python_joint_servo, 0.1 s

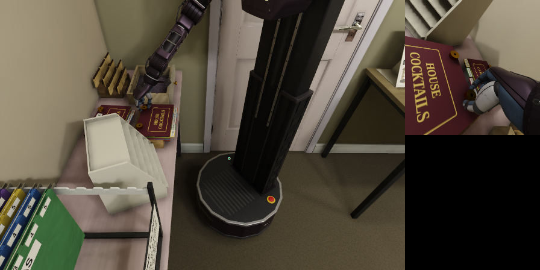R joints 0 43 -34 81 13 -28 39, 400 -288 817, 0 0 -100, 100 1 0, 13, tips 12 21 104, 14 58 105, 6 36 61, -8 33 54, -18 33 49. Torso joints 869. Base. Camera 687 509 1466, -43 -56 -70, -81 59 3
arm.servo_j([0.000, 0.742, -0.597, 1.419, 0.234, -0.490, 0.689])
arm.gripper.move(0.013)
arm.move_thumb(0.012, 0.021, 0.104)
arm.move_index(0.014, 0.058, 0.105)
arm.move_middle(0.006, 0.036, 0.061)
arm.move_ring(-0.008, 0.033, 0.054)
arm.move_little(-0.018, 0.033, 0.049)
torso.move(0.869)
base.move(0.000, 0.000, 0.000)

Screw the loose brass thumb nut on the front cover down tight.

arm.servo_j([-0.006, 0.731, -0.588, 1.427, 0.179, -0.525, 0.774])
arm.gripper.move(0.000)
arm.move_thumb(0.014, 0.044, 0.097)
arm.move_index(0.016, 0.036, 0.097)
arm.move_middle(0.006, 0.036, 0.058)
arm.move_ring(-0.008, 0.034, 0.052)
arm.move_little(-0.017, 0.033, 0.047)
torso.move(0.870)
